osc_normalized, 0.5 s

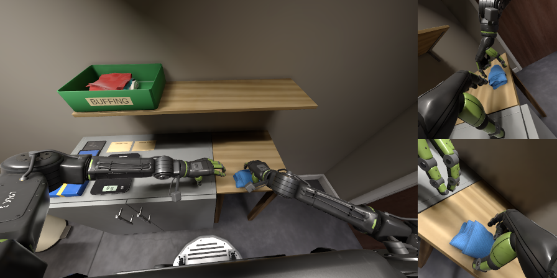R 387 -216 845, 11 6 -99, 99 12 12, 54, tips 15 -1 125, 15 94 126, 6 43 74, -10 40 66, -21 39 59. L 374 -41 878, 8 -36 -93, -18 91 -37, 96, tips 15 12 123, 21 -101 126, 4 -106 125, -12 -106 121, -28 -102 104. Base. Camera 101 -7 1441, 67 -5 -74, -8 -100 0

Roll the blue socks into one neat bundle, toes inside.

[-0.002, -0.001, -0.114, 0.000, 0.000, 0.000, -0.13, 0.000, 0.000, 0.000, 0.000, 0.000, 0.000, 0.000, 0.000, 0.000, 0.000, 0.000, 0.000, 0.000, 0.000, 0.000, 0.000, 0.000, 0.000, 0.000, 0.000, 0.000, -1.00, 0.000, 0.000, 0.000, 0.000, 0.000, 0.000, 0.000, 0.000, 0.000, 0.000, 0.000, 0.000, 0.000, 0.000, 0.000, 0.000, 0.000, 0.000]
